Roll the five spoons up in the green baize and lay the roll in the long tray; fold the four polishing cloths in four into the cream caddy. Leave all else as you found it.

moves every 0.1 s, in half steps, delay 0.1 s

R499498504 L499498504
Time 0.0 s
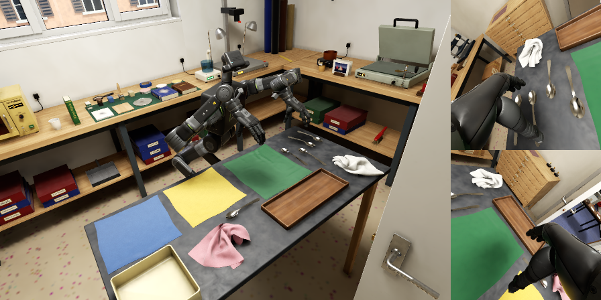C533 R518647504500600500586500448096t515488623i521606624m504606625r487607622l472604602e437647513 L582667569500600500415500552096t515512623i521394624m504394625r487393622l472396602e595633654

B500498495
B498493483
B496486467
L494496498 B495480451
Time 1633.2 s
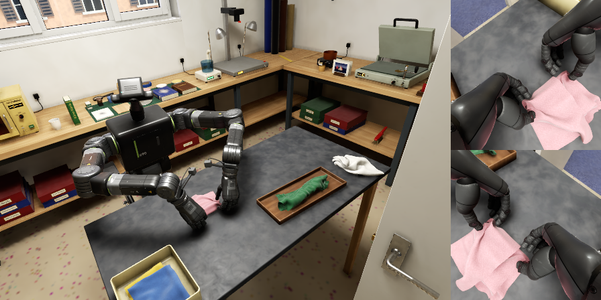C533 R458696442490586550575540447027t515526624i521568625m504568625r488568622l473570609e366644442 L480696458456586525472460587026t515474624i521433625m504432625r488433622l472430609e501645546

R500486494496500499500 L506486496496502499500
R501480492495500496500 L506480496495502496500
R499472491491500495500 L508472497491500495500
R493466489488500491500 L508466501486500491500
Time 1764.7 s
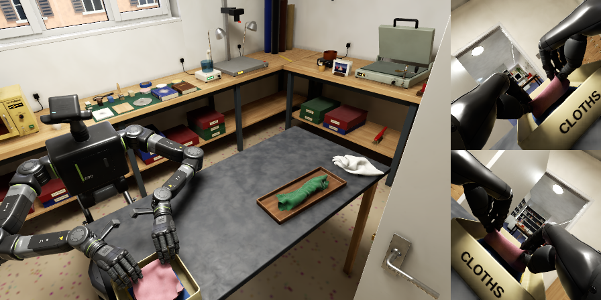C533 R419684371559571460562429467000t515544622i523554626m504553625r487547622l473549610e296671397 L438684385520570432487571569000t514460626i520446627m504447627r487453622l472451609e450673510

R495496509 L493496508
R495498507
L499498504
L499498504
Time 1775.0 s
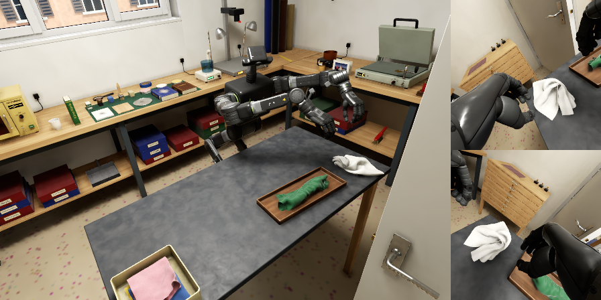C533 R605657518523597498572482433024t515528624i521566625m504566625r487567622l472569610e501636546 L643657548493597476456519588025t515473624i521433625m504433625r488432622l472430609e649639656

R531512514502502505500 L498496561491504518500
R540518517502504507500i500501500 L500496579489504524500t500503500
R550522521501504509500 L497496588489506528500
R555528523501502509500 L494496590489506530500
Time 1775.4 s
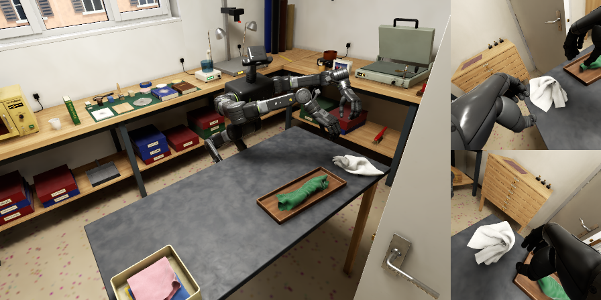C533 R612660520519598499571485431031t515524624i521570625m504570625r487570622l472572610e506636547 L642656559481594470456519588037t515480624i521427625m504427625r488427622l472425609e653643666

R557530524502502507500 L490500588487506529500e518528594
R561536525502502507500 L486502582488506527500
R565540527502504507500 L483502579488506527500
R569548528502502507500 L481504574488506527500
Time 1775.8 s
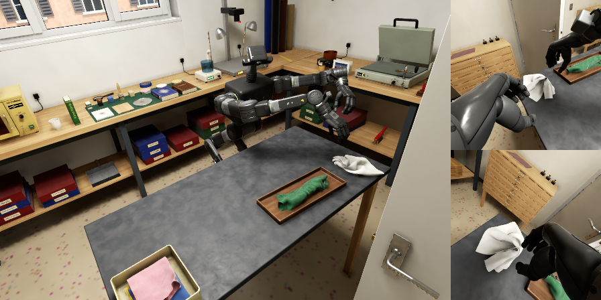C533 R625668526513599500571491430031t515524624i521570625m504570625r487570622l472572610e524638553 L639656578460584463456518588038t515480624i521427625m504427625r488426622l472425609e658651690

R567548527502502507500 L480504569488506525500
R559548524 L480504559490506522500
R552550522501502503500 L482502549491504518500
R542552518501502503500 L483500534495504513500
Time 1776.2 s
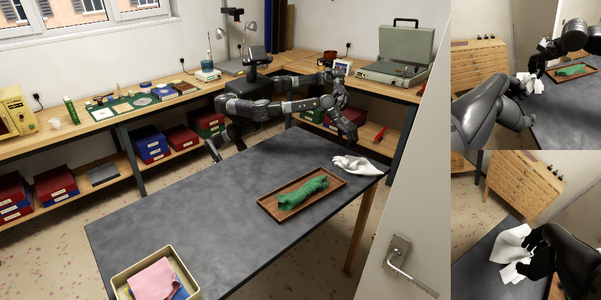C533 R637677530509600501570495429032t515524624i521570625m504570625r487570622l472572610e536641560 L636657589448575459456518588038t515480624i521427625m504427625r488426622l472425609e657655702

R535554515501500503500 L485498524496502509500
R528554511501500503500 L487498517498502506500
R522552508 L488498515499502504500
R516546508 L489498511
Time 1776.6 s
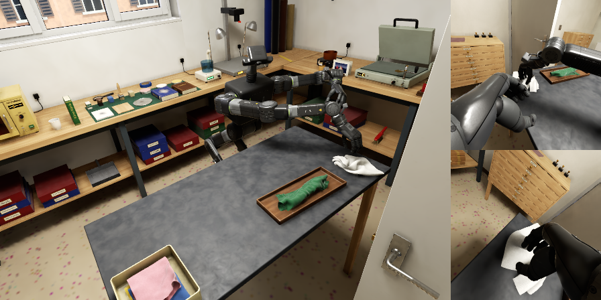C533 R645690533506600503570498429032t515524624i521570625m504570625r487570622l472572610e547649569 L634657594443570458456517588038t515480624i521427625m504427625r488426622l472425609e656656709

R509538505 L492498505499500502500
R501530503 L495498502
R497524501
R497516501
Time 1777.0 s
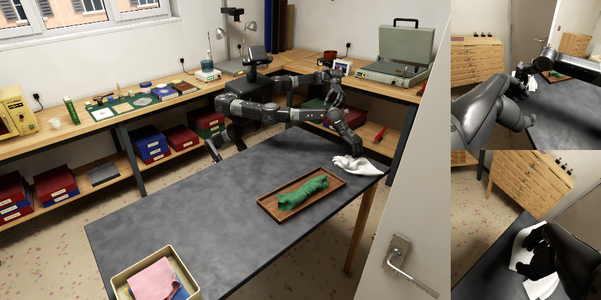C533 R646696533507600503570497429032t515524624i521570625m504570625r487570622l472572610e549652571 L633657595442570457456517588038t515480624i521427625m504427625r488426622l472425609e656656710

R496508500
R496502500
hold
hold
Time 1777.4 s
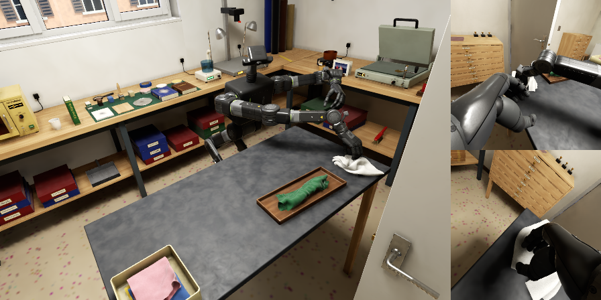C533 R646698533507600503570497429032t515524624i521570625m504570625r487570622l472572610e549654571 L633657595442570457456517588038t515480624i521427625m504427625r488426622l472425609e655656710

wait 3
R493496502e501492498 L494498498
hold
R494496500
hold
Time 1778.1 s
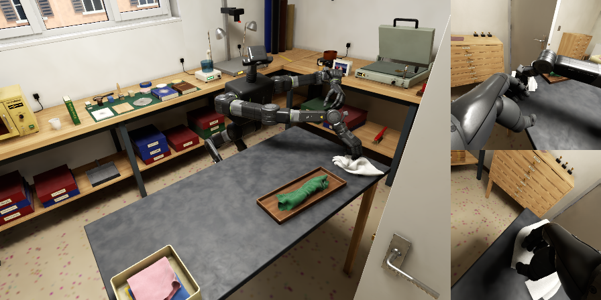C533 R646698533507600502570497429032t515524624i521570625m504570625r487570622l472572610e548652570 L633657594442570457456517588038t515480624i521427625m504427625r488426622l472425609e656657710

hold
R499500502
R500504500
R503504499
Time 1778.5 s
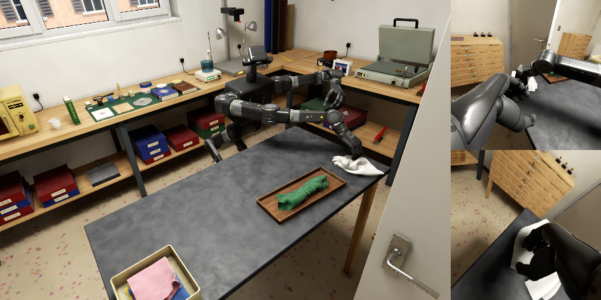C533 R646698533507600503570497429032t515524624i521570625m504570625r487570622l472572610e548652570 L633657594442570457456517588038t515480624i521427625m504427625r488426622l472425609e656657710

R501504498
hold
hold
hold
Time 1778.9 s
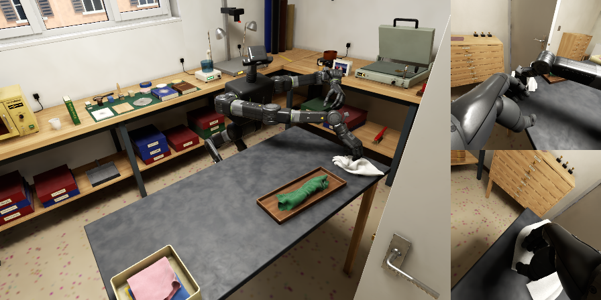C533 R647700533507600503570497429032t515524624i521570625m504570625r487570622l472572610e550653572 L633657594442570457456517588038t515480624i521427625m504427625r488426622l472425609e656657710

R496498500
R496500500
R497504501
R497504501
R497506503
hold
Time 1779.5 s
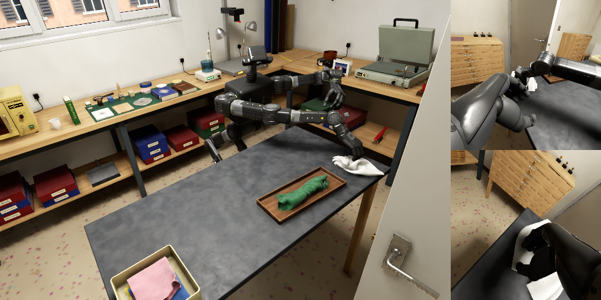C533 R647700533507600503570497429032t515524624i521570625m504570625r487570622l472572610e550654573 L633657594442570457456517588038t515480624i521427625m504427625r488426622l472425609e656656710

R496506500
hold
Rm500499500
hold
Rt500504500i500496500m500496500r500495500l500495500
Rm500496500
Ri500496500m500496500r500495500l500495500
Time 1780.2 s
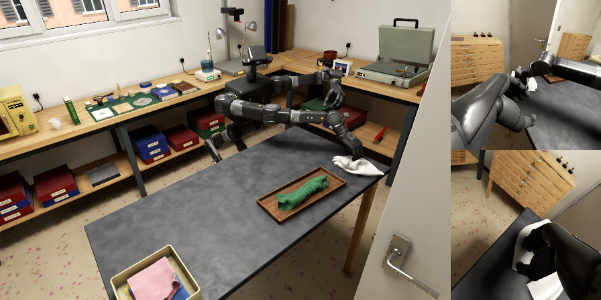C533 R647700533507600503570497429030t515524624i521569625m504569625r487569622l472571610e550654572 L633657594442570457456517588038t515480624i521427625m504427625r488426622l472425609e656657710

Rt500504500i500496500m500496500r500495500l500495500
Ri500496500m500496500
Rt500504500i500496500m500496500
Rt500504500
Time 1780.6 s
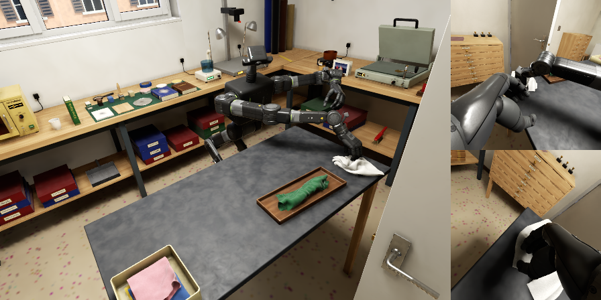C533 R647700533507600503570497429020t515529624i521563625m504563625r487562622l472564610e550654572 L633657594442570457456517588038t515480624i521427625m504427625r488426622l472425609e656657710

Rt501512497i500494498m500498499r500496500l500496500
Rt503524492i499488496m500494498r500495500l500495500
Rt504529487i499485494m500492497
Rt502519492i499490497r500497500
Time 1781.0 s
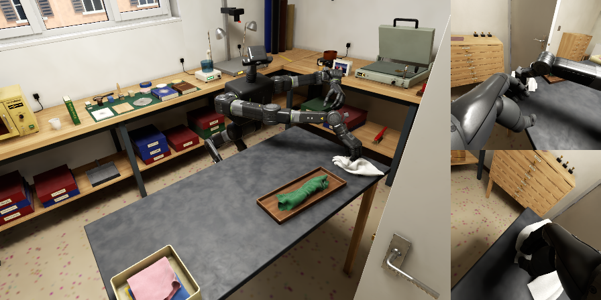C533 R647700533507600503570497429004t516540622i521557624m504560624r487559622l472561610e550654572 L633657594442570457456517588038t515480624i521427625m504427625r488426622l472425609e656657710

R496502500t502512495i500492498m500497500r500498500l500498500
R496504500t501508497i500494498m500499500r500498500
Rt501504499i500495499m500499501r500498500l500497500
R496506500502500501500t500501500i500497500r500498500
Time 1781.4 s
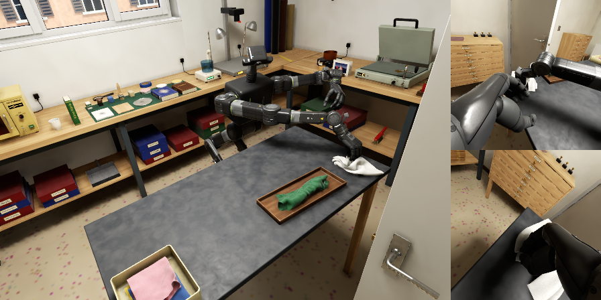C533 R647700533507600502570497429000t516542621i521557624m504557623r487556622l472558610e550654572 L633657594442570457456517588038t515480624i521427625m504427625r488426622l472425609e656657710

Rt500499501i500498500m500500501
Rt500498501r500498500l500499500
Rt500498501l500499500
Rt499497501i500500501
Rm500501501
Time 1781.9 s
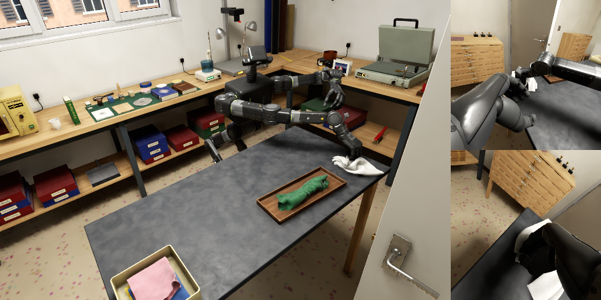C533 R647700533507600503570497429001t516540623i521556624m504556624r487553622l472555610e551654573 L633657594442570457456517588038t515480624i521427625m504427625r488426622l472425609e656657710

Rt499496501i500501500
R495508502i500501500r500499500l500499500
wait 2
Rt500500501i500499500m500500501
Rt501510497i500494498m500498500
R495506502t503521491i499488495m501494498
Rt504529485i499483493m501492497
hold
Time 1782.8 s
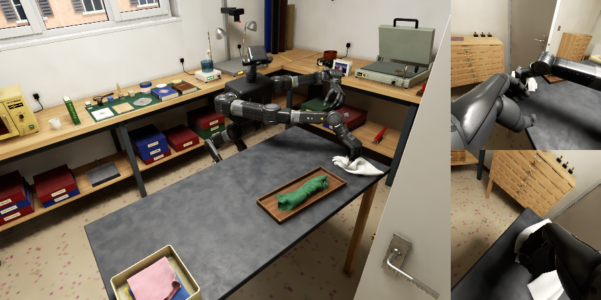C533 R647700533507600503570497429000t516540623i521555625m504555624r487552622l472554610e551654573 L633657594442570457456517588038t515480624i521427625m504427625r488426622l472425609e656657710

Rl500499500
Rt503529485m500492497r500499500
R496504500i497483492r500498500l500498500
hold
